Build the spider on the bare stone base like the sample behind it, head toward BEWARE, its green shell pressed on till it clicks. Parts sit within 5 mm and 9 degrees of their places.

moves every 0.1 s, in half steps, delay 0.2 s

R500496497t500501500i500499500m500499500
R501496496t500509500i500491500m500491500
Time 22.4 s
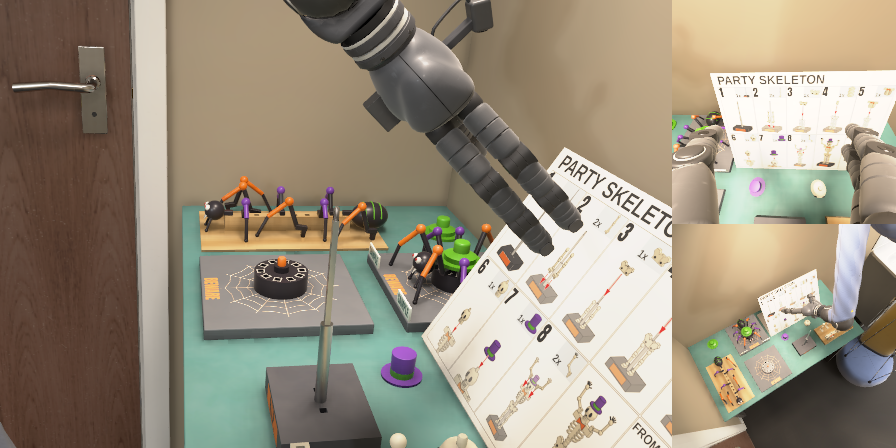C522 R544545407571567520519509402153t500408677i515590678m485590678e531391383

R501496493t500512500i500488500m500488500
R501496493t500511499i500489499m500489499
Rt500508499i500490499m500490499
Rt500507500i500489500m500489500
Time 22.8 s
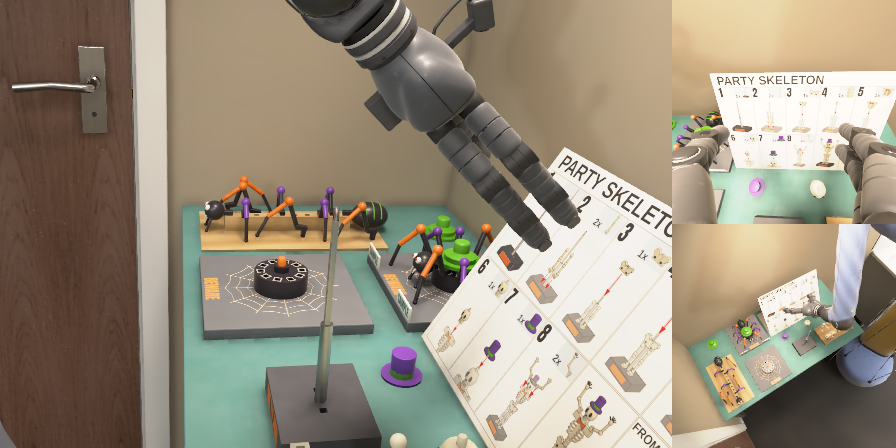C522 R544545406571567520519509402139t500418677i515580679m485580679e531391383

Rt500506500i500488500m500488500
Rt500506500i500488500m500488500
Rt500507500i500488500m500488500
Rt500508500i500488500m500488500
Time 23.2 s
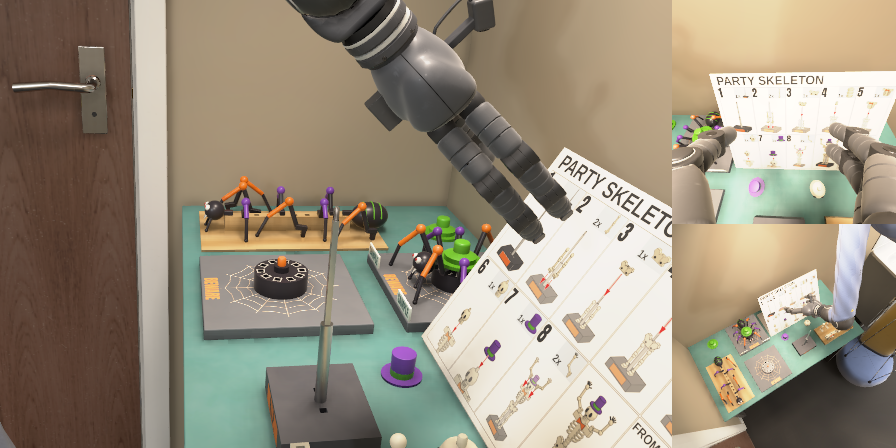C522 R544544406571567520519509402117t500427677i515566678m485566678e532391383

R499494494t500508500i500488500m500488500
Rt500509500i500488500m500488500
R499494494t500509500i500488500m500488500
Rt500510500i500495500m500495500
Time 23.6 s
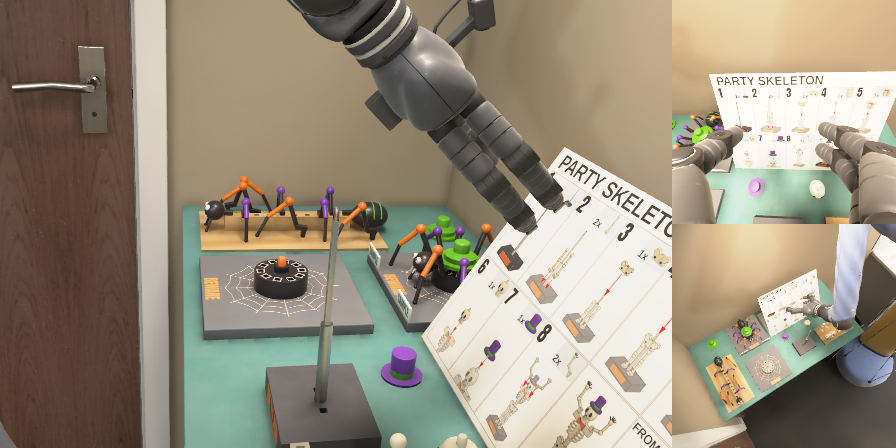C522 R544544406571567520519509402094t500436677i515552678m485552678e532391383

Rt500510500i500495500m500495500
Rt500510500i500496500m500496500
Rt500511500
Rt500509499i500492499m500492499
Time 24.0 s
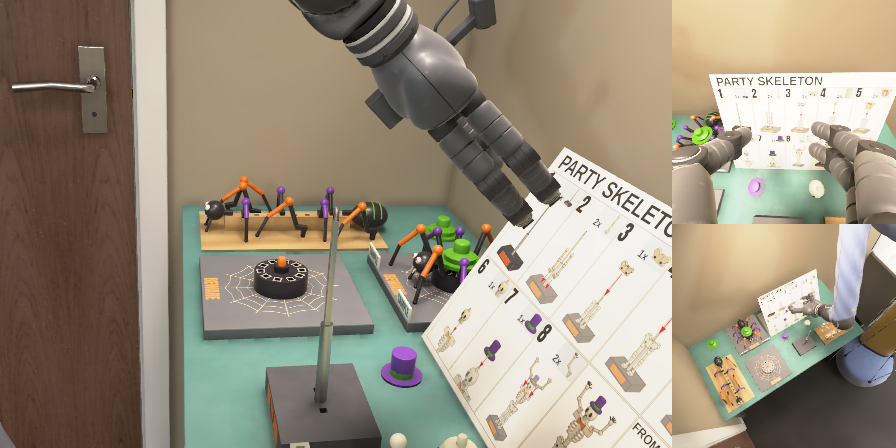C522 R544544406571567520519509402074t500448677i515544678m485544678e532391382

Rt500502500i500499500m500499500
Rt500507499i500495499m500495499 B502502498
Rt500501500i500502500m500502500 B505505494
B509508489
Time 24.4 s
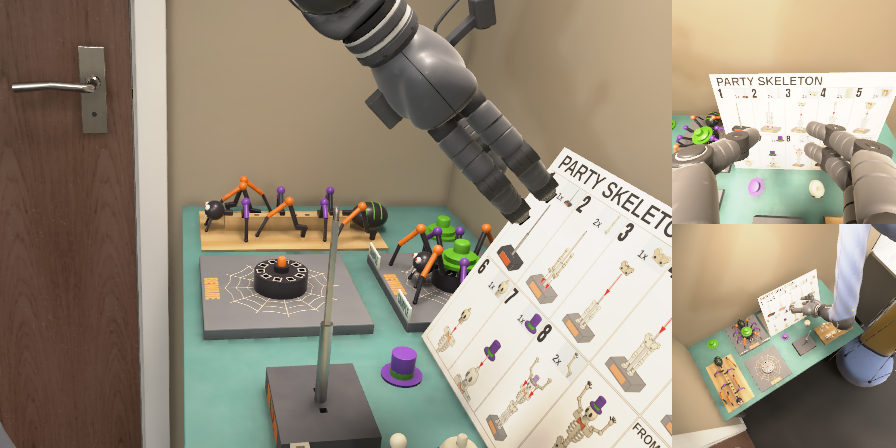C522 R544544406571567520519509402060t500456676i515538678m485538678e532391382

B514511485
B518515481
B521518477
B525521472
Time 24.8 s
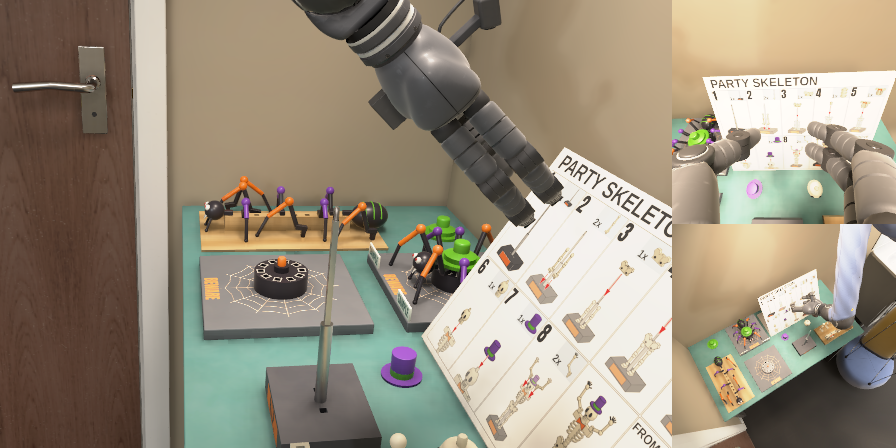C522 R545544404572567517515509402059t500458676i515540678m485540678e531391382

B529524468
B532527464
B536530461
B539532458
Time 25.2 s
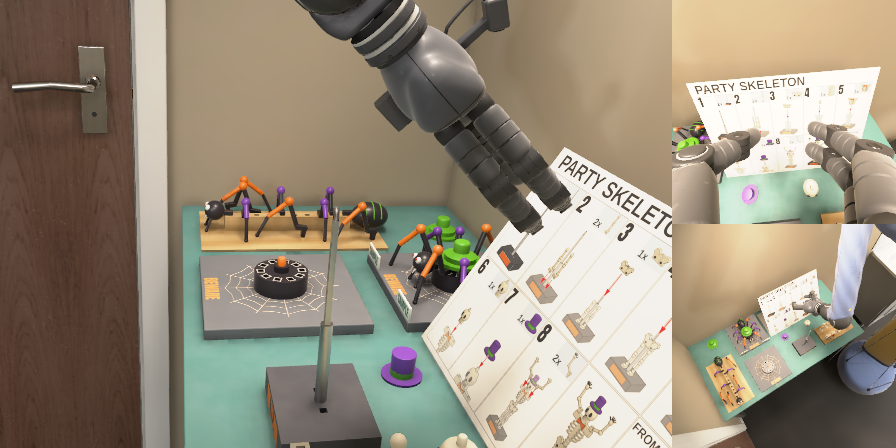C522 R547544400573567510506509401059t500458676i515540678m485540678e531391379

B542534454
B545536451
B548538448
B550540446
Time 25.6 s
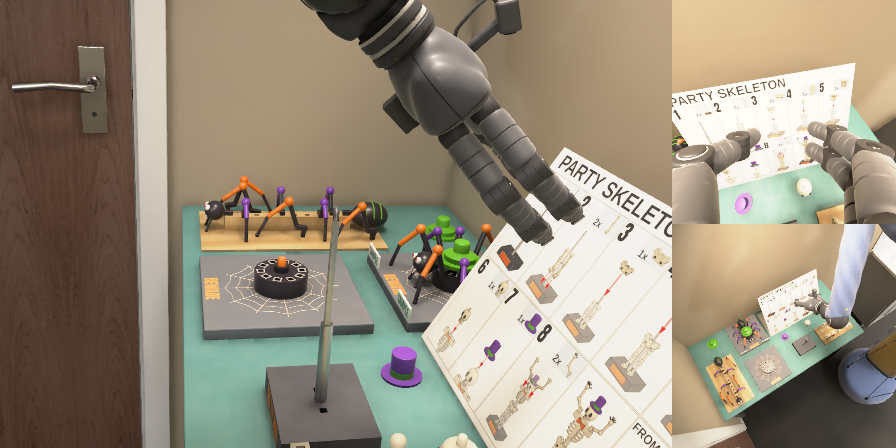C522 R549544394574567500492509401059t500458676i515540678m485540678e531391375

B551542444
B553543443
B555543441
B556544440
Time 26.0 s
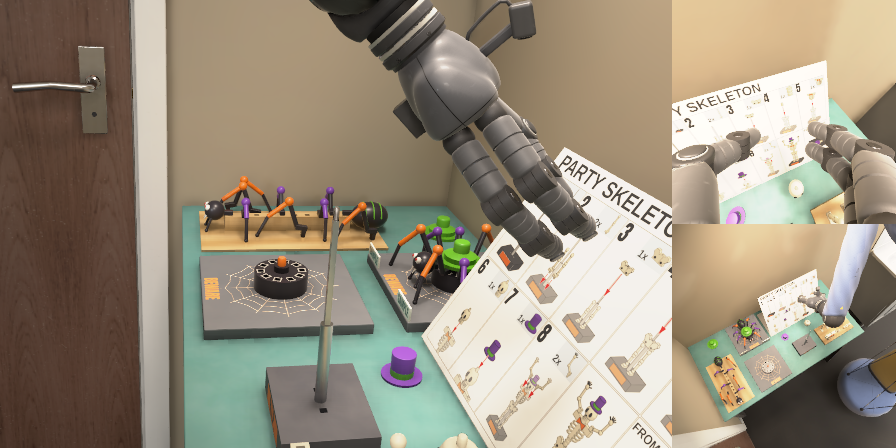C522 R550544386573567488475509403059t500458676i515540678m485540678e530391370

B556545439
B557545439
B557545439
B557545439
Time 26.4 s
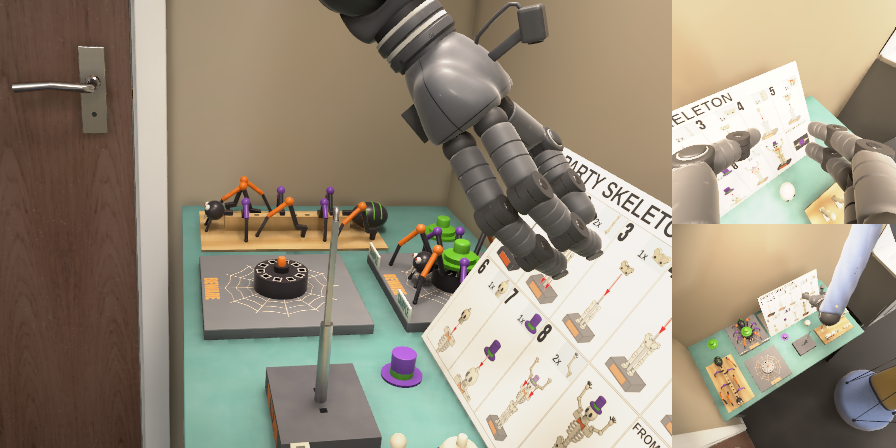C522 R550544377569567474458509410059t500458676i515540678m485540678e527391365

B556544439
B555544440
R498498499 B554543442
B553542444
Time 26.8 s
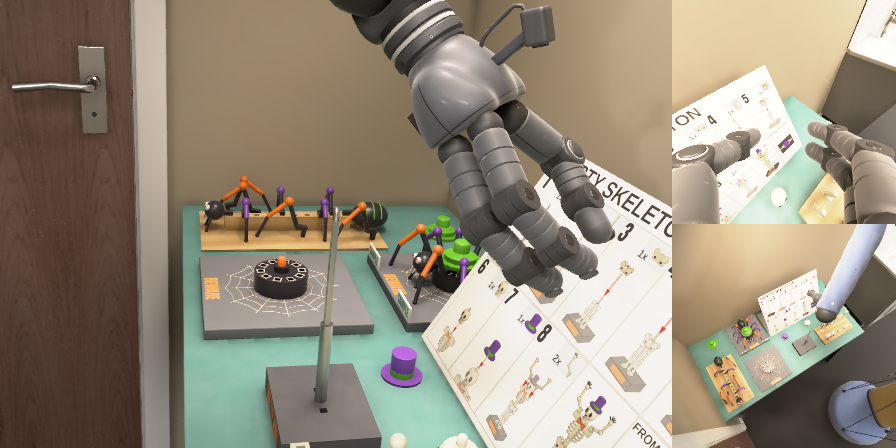C522 R548544368563567462442509419059t500458676i515540678m485540678e524391361

B551540445
B548539447
B546537450
B544535453
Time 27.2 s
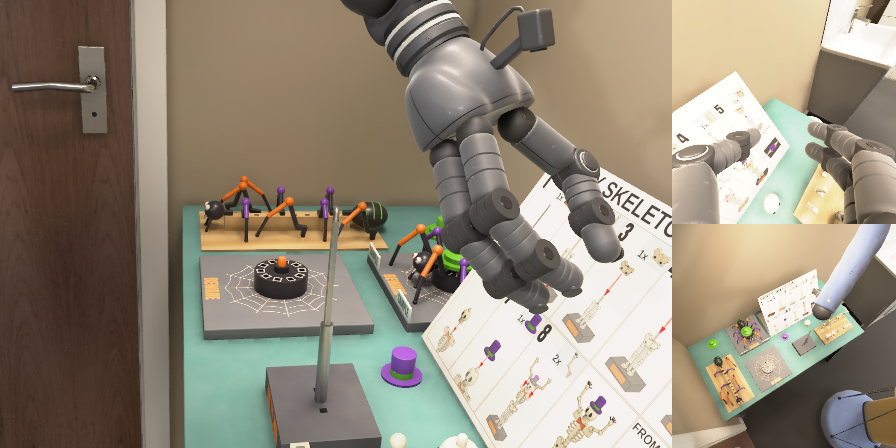C522 R545544360556567451428509431059t500458676i515540678m485540678e520391358

B540533456
B537531459
B534528463
B531525466
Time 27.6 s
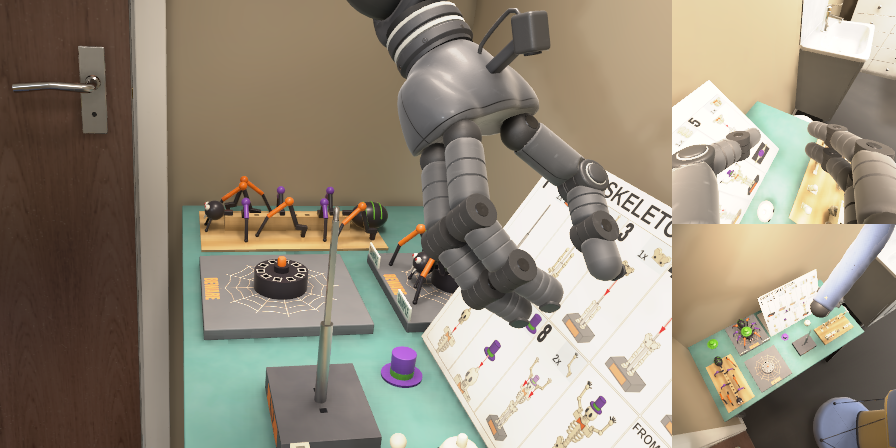C522 R542544354548567444419509442059t500458676i515540678m485540678e516391355

B527522470
B523520474
B519517479
B516513483
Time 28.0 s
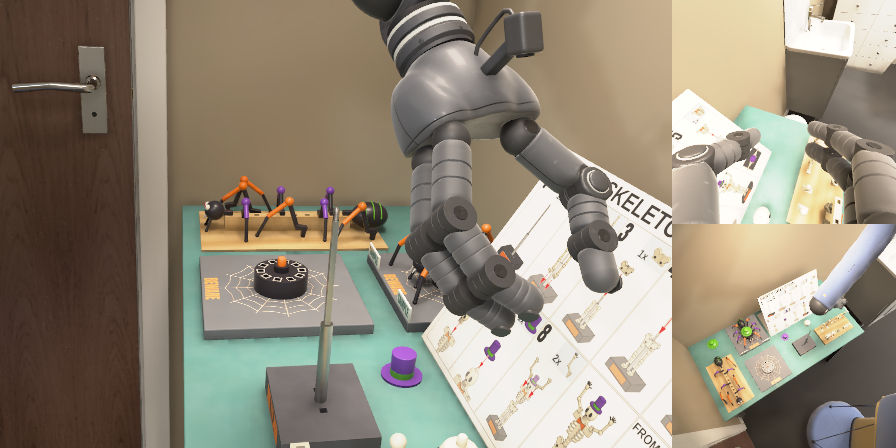C522 R539544350542567439414509450059t500458676i515540678m485540678e513391354

B512509487
B507506492
B503503496
hold
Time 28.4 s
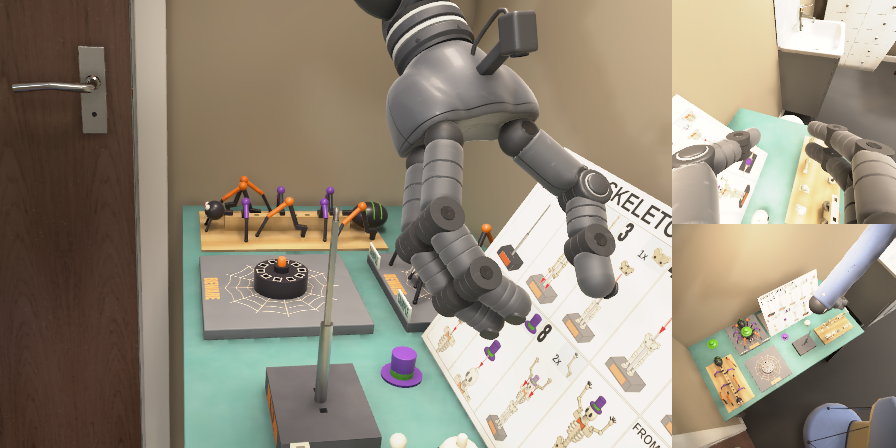C522 R537544349539567437411509454059t500458676i515540678m485540678e512391353

hold
hold
hold
R496496505503500500500t500505500i500496500m500496500
